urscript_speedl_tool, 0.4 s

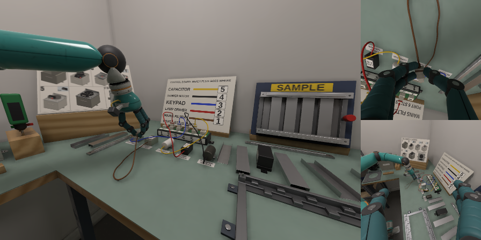R 232 -246 142, -65 43 63, 67 -7 74, 126, tips 0 -75 146, 12 74 147, -12 74 147. L -156 149 413, 12 96 26, -98 8 17, 10, tips 0 13 145, 12 -13 147, -12 -15 146. Base. Head 26 14. Camera 240, 0 25 97, 100 0 0

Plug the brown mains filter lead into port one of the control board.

speedl(in_tool([0.000, 0.000, 0.000, 0.00, 0.00, 0.00]), a=5) # right
rq_move(0) # right
set_thumb([0.000, 0.000, 0.000]) # right
set_index([0.000, 0.000, 0.000]) # right
set_middle([0.000, 0.000, 0.000]) # right
speedl(in_tool([-0.121, -0.033, -0.030, 0.40, -0.57, -1.44]), a=5) # left
rq_move(255) # left
set_thumb([0.000, 0.000, 0.000]) # left
set_index([0.000, 0.000, 0.000]) # left
set_middle([0.000, 0.000, 0.000]) # left
set_base([0.000, 0.000, 0.000])
set_head([0.00, 0.00])
